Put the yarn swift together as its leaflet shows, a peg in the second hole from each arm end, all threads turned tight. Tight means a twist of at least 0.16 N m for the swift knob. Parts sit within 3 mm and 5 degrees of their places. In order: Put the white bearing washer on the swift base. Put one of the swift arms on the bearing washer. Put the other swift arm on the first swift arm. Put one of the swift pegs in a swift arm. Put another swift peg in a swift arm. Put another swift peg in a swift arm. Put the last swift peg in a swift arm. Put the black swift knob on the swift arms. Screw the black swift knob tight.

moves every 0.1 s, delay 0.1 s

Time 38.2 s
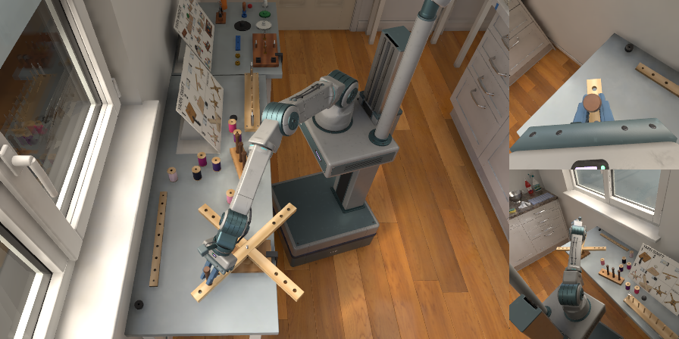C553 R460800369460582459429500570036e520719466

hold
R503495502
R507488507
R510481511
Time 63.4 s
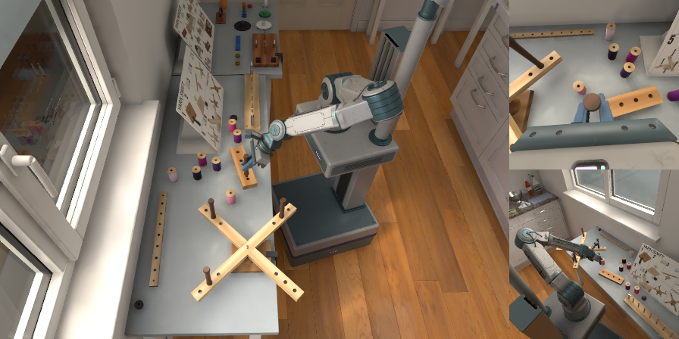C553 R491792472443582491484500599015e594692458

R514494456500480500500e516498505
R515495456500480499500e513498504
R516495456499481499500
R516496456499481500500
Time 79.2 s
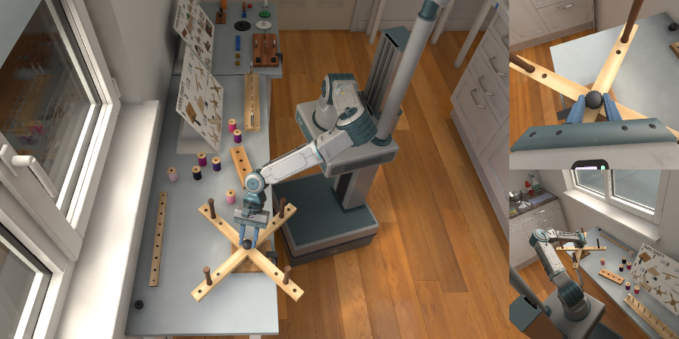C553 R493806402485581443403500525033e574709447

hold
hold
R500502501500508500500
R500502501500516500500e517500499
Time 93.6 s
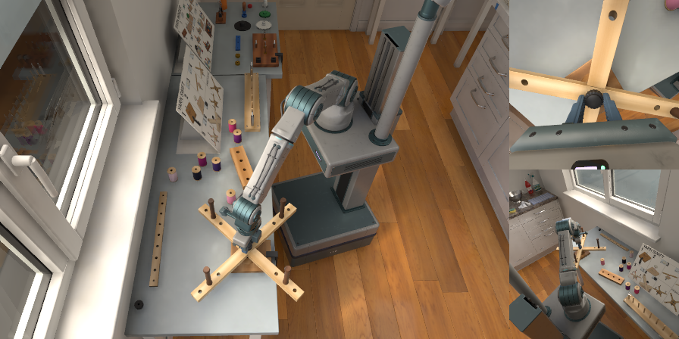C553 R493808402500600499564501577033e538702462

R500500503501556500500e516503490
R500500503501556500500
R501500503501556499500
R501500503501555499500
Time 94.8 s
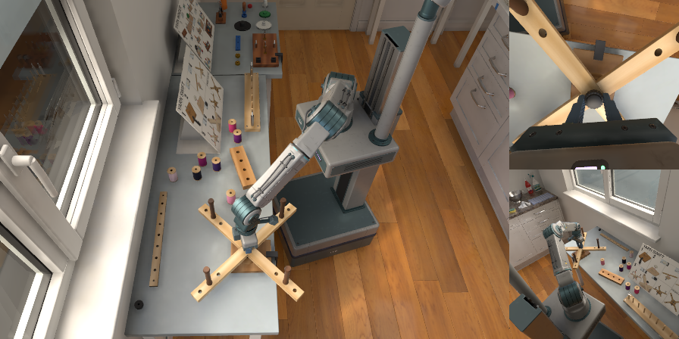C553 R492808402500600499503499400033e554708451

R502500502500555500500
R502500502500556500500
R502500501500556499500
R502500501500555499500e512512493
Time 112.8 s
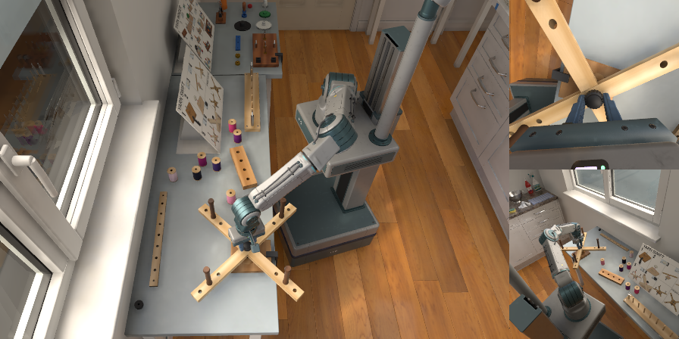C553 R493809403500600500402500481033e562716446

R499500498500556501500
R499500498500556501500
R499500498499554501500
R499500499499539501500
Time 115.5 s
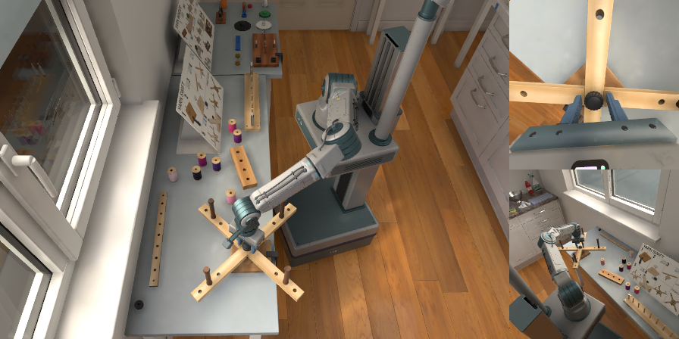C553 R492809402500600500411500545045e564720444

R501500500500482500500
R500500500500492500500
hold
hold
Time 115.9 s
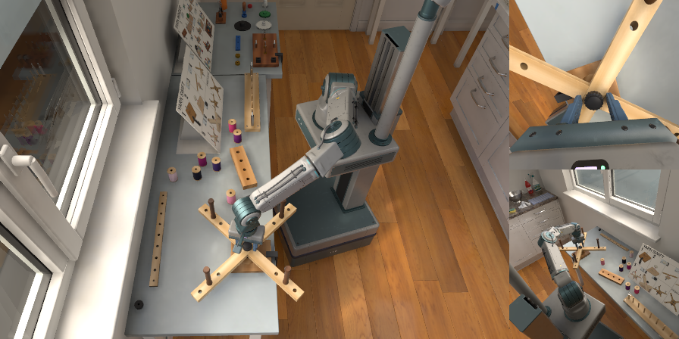C553 R492809402500600500403500523045e564719445

R500500500500500500460
R500500500500500500460
R500500501500500500460
R499500501500501500490
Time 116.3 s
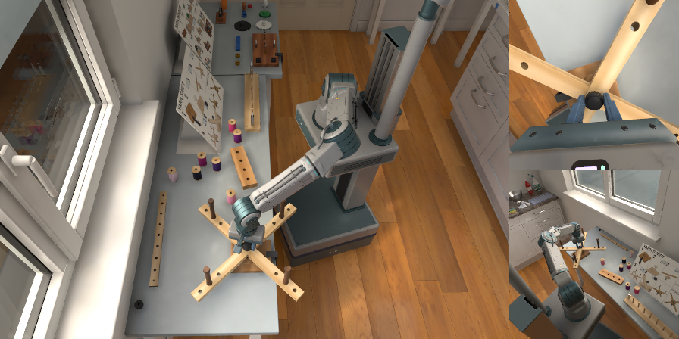C553 R493809402500600500403500523033e564719445

R499500501500503500490
R499500501500512500490
R499500500500522500500
R499500500500528500500
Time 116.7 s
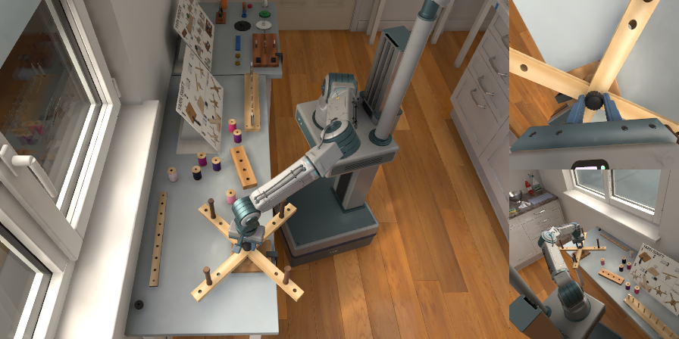C553 R493809402500600500406500533033e564720444

R500500500500529500500
R500500500500524500500
R500500500500517500500
R500500500500510500500
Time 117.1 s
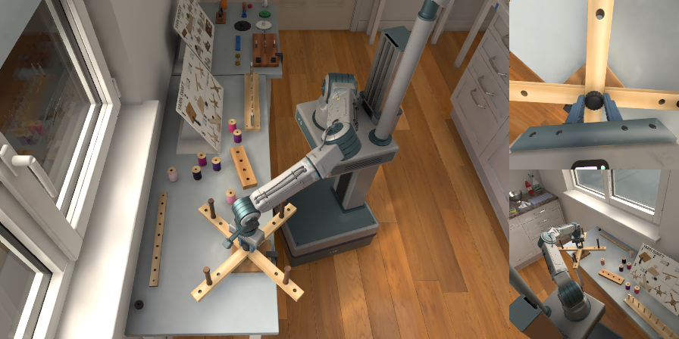C553 R492809402500600500423500564034e565721444

hold
hold
R499500500500500500517
hold
hold
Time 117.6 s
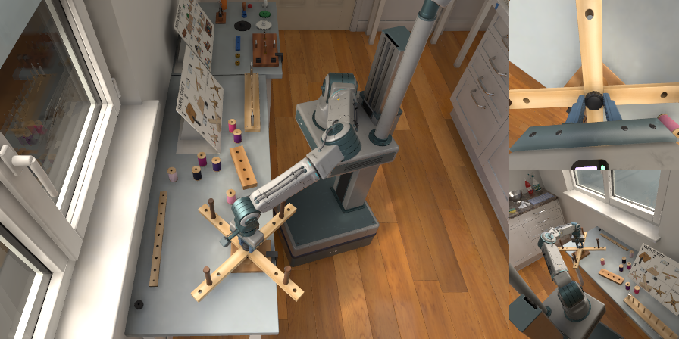C553 R492809402501600500427500568033e565722444

hold
hold
hold
hold
hold
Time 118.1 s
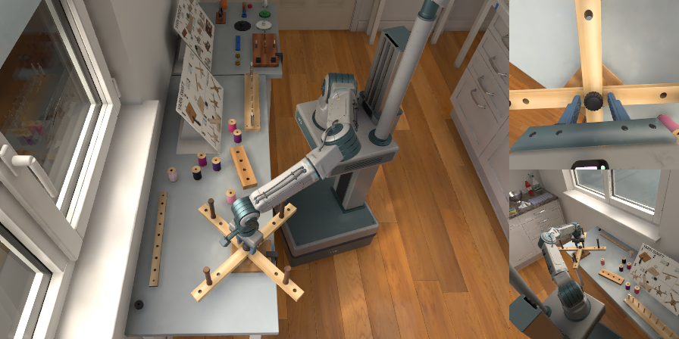C553 R492809402500600500427500568050e565722444

R501498500
R501488500
R501476501500500501504
R502463504497498503500e515476506
R504455508494495506506e524466509
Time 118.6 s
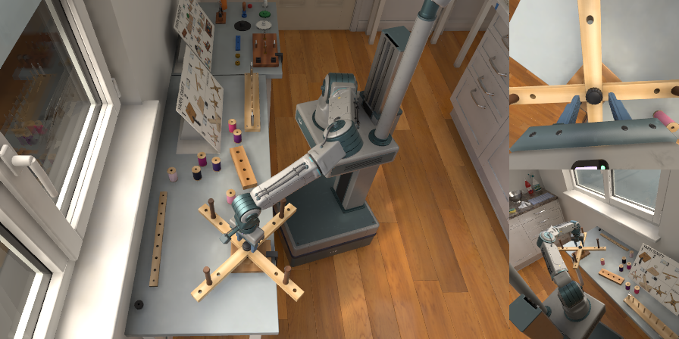C553 R493800403499600498426500568054e568716445

R507456511492492508500
R508464514490490510508
R509471515489489511500
R510473515489489512505
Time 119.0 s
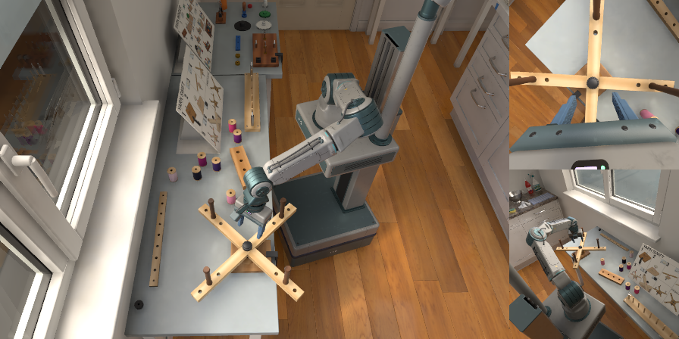C553 R496784408486598483418498557067e580698453

R509474515489490512500
R509474515489490511504e517461533
R509475515489490511500e512462536
R509477514490490510504
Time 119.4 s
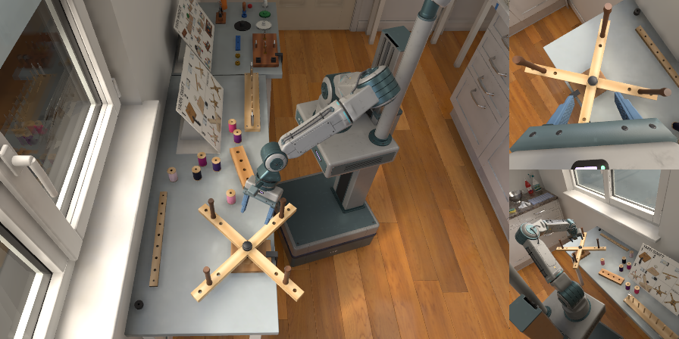C553 R500773414474590464411492545076e588681467

R507482511492492508500
R505487507495495506500
R503494503
hold
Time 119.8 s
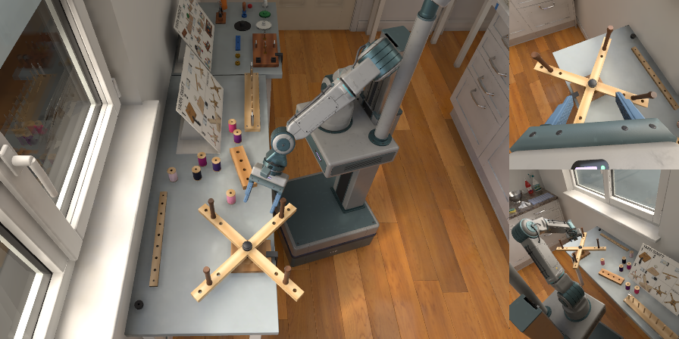C553 R503768418469584455408487538080e588671478

R499500500500500500500
hold
hold
hold
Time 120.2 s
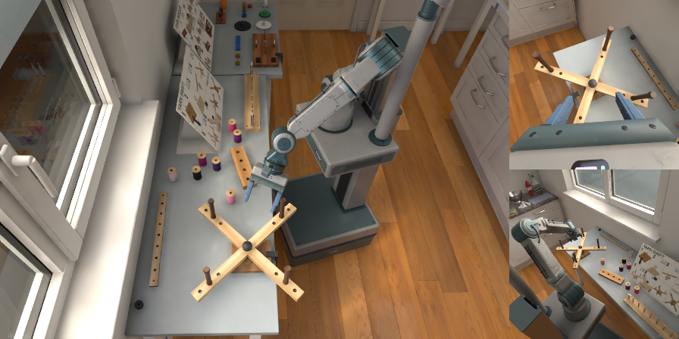C553 R503768418469584455408487538080e588671478

hold
hold
hold
hold
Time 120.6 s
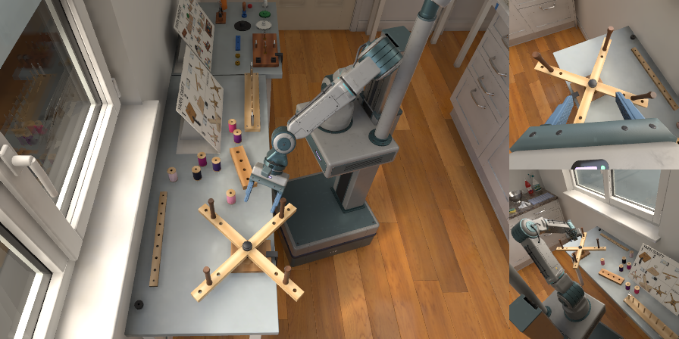C553 R503768418469584455408487538080e588671478

hold
hold
hold
hold
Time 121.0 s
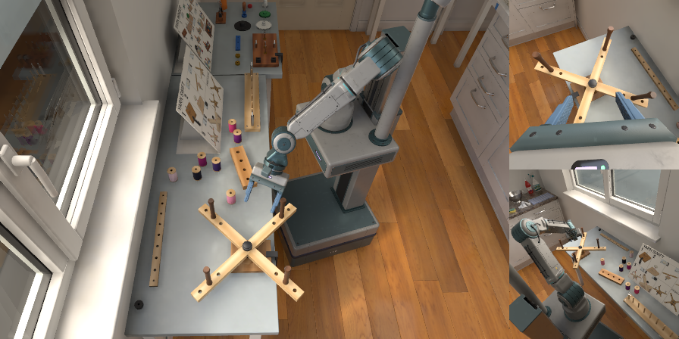C553 R503768418469584455408487538080e588671478

done
